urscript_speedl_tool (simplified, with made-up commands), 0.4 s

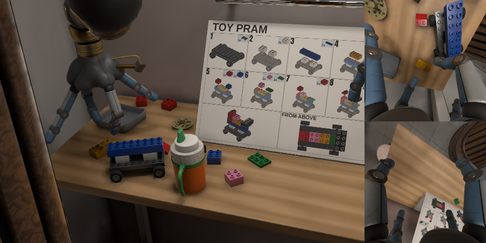R 365 495 880, 0 100 0, -78 0 62, 195, tips 0 -110 179, 109 0 179, 0 109 179, -109 0 179. L -251 626 1168, 0 100 -1, 59 -1 -81, 63, tips 0 41 178, 143 0 160, 0 -41 179, -144 0 159. Base. Camera 716, -5 48 88, 99 10 0

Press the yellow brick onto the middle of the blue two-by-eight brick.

right: speedl(in_tool([0.000, 0.000, 0.000, 0.00, 0.00, 0.00]), a=5)
right: rq_move(0)
right: set_thumb([0.000, 0.000, 0.000])
right: set_index([0.000, 0.000, 0.000])
right: set_middle([0.000, 0.000, 0.000])
right: set_ring([0.000, 0.000, 0.000])
left: speedl(in_tool([-0.020, -0.037, 0.086, 0.01, 0.01, -0.33]), a=5)
left: rq_move(173)
left: set_thumb([0.000, 0.000, 0.000])
left: set_index([0.000, 0.000, 0.000])
left: set_middle([0.000, 0.000, 0.000])
left: set_ring([0.000, 0.000, 0.000])
set_base([0.000, 0.000, 0.000])
